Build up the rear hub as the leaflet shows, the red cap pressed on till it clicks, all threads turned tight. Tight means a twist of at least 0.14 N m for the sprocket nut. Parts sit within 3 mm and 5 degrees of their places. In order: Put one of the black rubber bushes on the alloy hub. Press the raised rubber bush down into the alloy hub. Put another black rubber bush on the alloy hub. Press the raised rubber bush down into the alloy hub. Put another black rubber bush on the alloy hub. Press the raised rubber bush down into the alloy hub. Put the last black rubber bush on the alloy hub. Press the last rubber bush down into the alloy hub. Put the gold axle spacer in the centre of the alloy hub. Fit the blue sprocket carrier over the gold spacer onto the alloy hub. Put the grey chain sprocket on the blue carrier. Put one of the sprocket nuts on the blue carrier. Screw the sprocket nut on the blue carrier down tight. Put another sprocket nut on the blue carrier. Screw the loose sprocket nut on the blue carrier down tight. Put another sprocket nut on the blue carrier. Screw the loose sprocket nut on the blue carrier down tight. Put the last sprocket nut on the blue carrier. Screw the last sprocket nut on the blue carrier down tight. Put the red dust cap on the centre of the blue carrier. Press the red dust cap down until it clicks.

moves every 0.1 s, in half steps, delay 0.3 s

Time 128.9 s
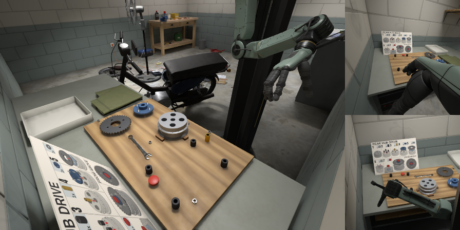C534 R607575385507588454401500484115t519487648i527625649m505626650r484626645e596560490

hold
B505500500
B516500500
B530500500
B540500500
B545500500
B542500500
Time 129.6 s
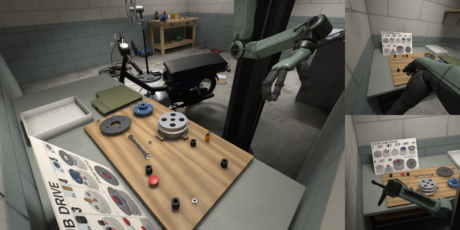C534 R602575383507588454401499485115t519487648i527625649m505626650r484626645e589560488

B534500500
B521500501
hold
hold
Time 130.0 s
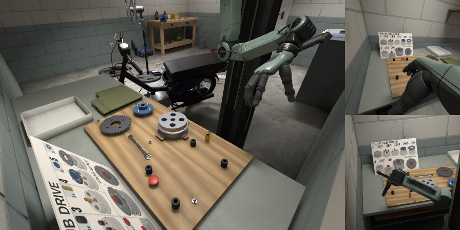C534 R583576376508588454401501484115t519487648i527625649m505626650r484626645e573560481

hold
hold
hold
hold
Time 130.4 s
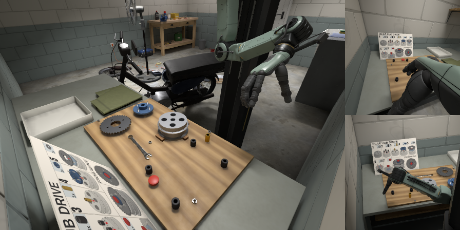C534 R583575376507588454401500484115t519487648i527625649m505626650r484626645e571560480

R500508500e500508500
R501522501e500524500
R501538501e500538500
R500544500e500542500
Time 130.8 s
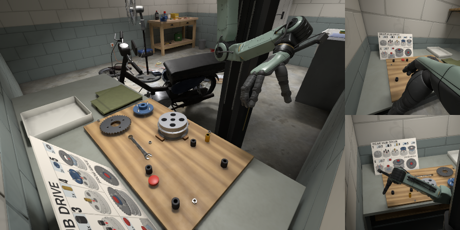C534 R583576375507588454401500484115t519487648i527625649m505626650r484626645e571560480

R499544499e500542500
R500536500e501540499
R501520501e501526499
hold
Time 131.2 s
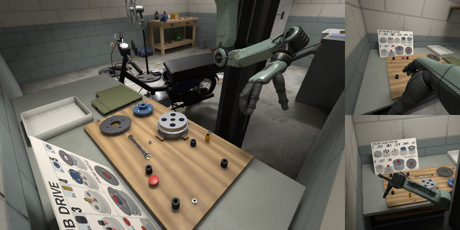C534 R583585375507588454401500484115t519487648i527625649m505626650r484626645e571569481

hold
hold
hold
hold
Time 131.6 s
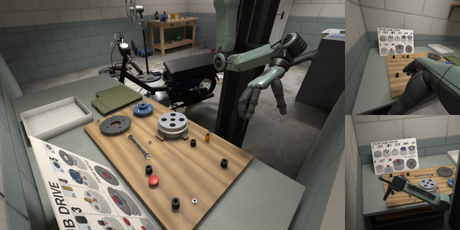C534 R583588375507588454401500484115t519487648i527625649m505626650r484626645e571572480

Rm500498500
Ri497500500m500477498r500488501
Ri495500500m501448482r500451492
Ri493500499m502435455r502430465
Rm502453449r503439438
Rm502479464r504471444
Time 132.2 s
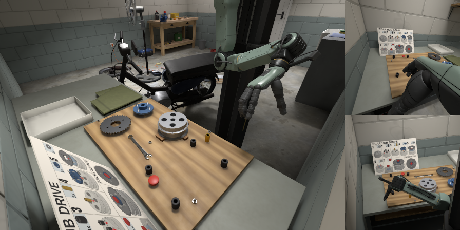C534 R583588375507588454401500484106t519487648i525625649m505600646r484608646e571572480

hold
Rm500498492
Ri499500500m500500494
R486498494497498500500t500503501i500497500
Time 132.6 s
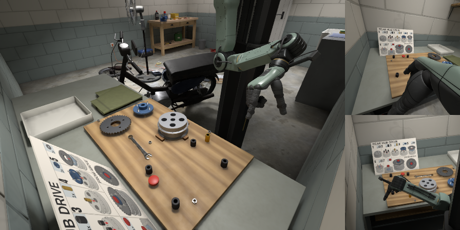C534 R583588375507588454401500484081t520487647i520621650m508553596r487548582e571572480

R465496484496494499500t500507501i500494500
R445508476493490499500t500510501i500491500
R431526470490488499500t500511501i500491500
R424540469489488497500t500510500i500490500
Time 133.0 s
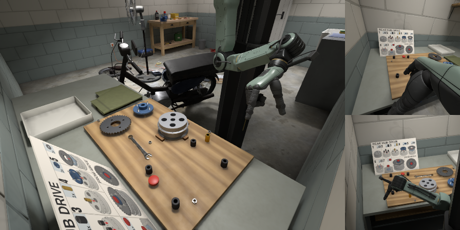C534 R580587374509588453402500482076t520490648i520617650m508553590r487548580e570572482

R424546469489488497500t500511500i500490500
R427550469487486499500t500510500i500489500
R429554469487486499500t500510500i500489500
R432558472489488497500t500510500i500489500
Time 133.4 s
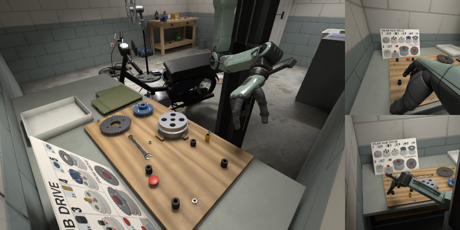C534 R564595367515584448404501473056t520504649i520604650m508553590r487548580e565573488

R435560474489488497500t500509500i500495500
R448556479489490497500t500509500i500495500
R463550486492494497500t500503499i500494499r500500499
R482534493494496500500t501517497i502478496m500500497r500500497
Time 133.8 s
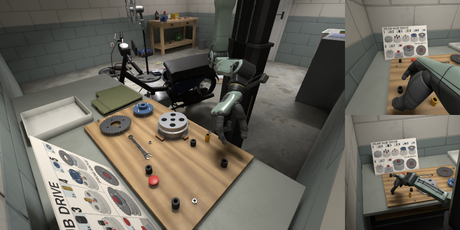C534 R550607360523579444407501463038t520516649i520592650m508553590r487548580e564573492

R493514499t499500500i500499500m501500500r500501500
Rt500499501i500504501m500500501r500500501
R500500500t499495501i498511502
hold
